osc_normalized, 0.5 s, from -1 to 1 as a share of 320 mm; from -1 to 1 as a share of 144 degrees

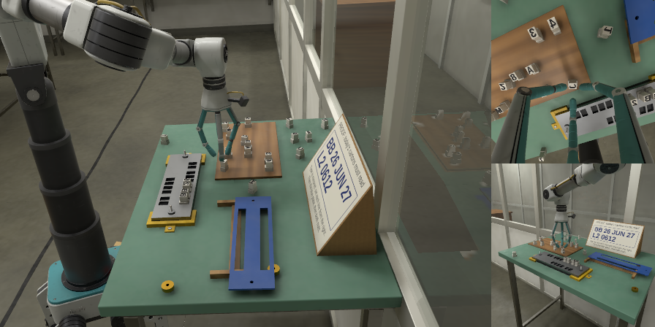R 464 -270 61, 0 0 -100, -95 -32 0, 30, tips 0 -22 200, 19 11 200, -19 10 200. Base. Camera 188 -1366 680, 26 82 -50, 94 -33 -5

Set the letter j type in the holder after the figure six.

[0.002, -0.002, -0.052, 0.000, 0.001, 0.004, 0.65, 0.000, 0.000, 0.000, 0.000, 0.000, 0.000, 0.000, 0.000, 0.000, 0.000, 0.000, 0.000]
